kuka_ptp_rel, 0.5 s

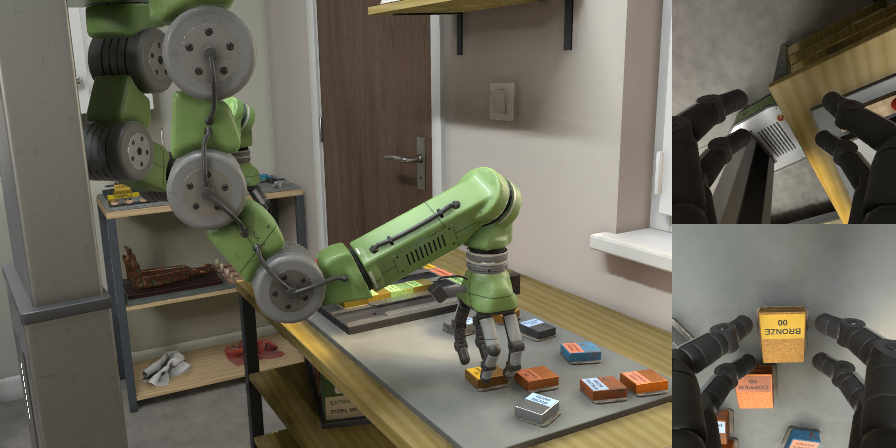R joints 19 -6 28 92 118 151 21, 436 -316 46, 0 1 -100, 22 98 1, 48, tips 19 -32 147, 18 33 147, -18 33 147, -18 -33 147. L joints 42 -29 83 59 119 149 -135, 358 444 132, 0 0 -100, 84 -54 0, 58, tips 18 38 147, 18 -37 147, -18 -37 147, -18 36 147. Torso joints 729. Base. Camera -228 -1062 498, 47 85 -23, 87 -49 -4

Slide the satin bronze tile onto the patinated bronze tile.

R: PTP_REL {A1 -0.01, A2 0.78, A3 -2.55, A4 0.41, A5 2.63, A6 -3.22, A7 2.63}
R: GRIP(22.7)
R: SET_thumb({thumb_x 0.0, thumb_y 4.0, thumb_z 0.2})
R: SET_index({index_x 0.0, index_y -4.9, index_z 0.2})
R: SET_middle({middle_x 0.0, middle_y -9.5, middle_z 0.1})
R: SET_ring({ring_x 0.0, ring_y 5.5, ring_z 0.1})
L: GRIP(58.5)
